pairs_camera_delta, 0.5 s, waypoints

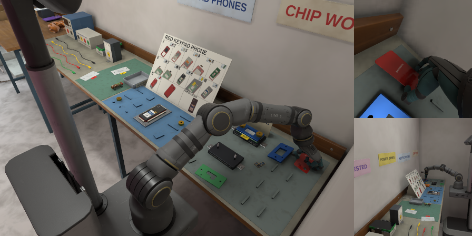R 477 171 907, -5 64 76, 70 57 -43, 30, tips 13 10 91, 13 69 91, 5 37 56. Base. Camera 704, 1 -78 -63

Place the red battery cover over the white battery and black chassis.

position x=-6 y=-25 z=-22 rotation rx=+0.0 ry=-0.1 rz=+0.1 grip=-15 thumb thumb_x=+0 thumb_y=+4 thumb_z=-1 index index_x=+0 index_y=-5 index_z=-1 middle middle_x=+0 middle_y=+0 middle_z=+0 | base forward=+0 left=+0 turn_left=+0.0
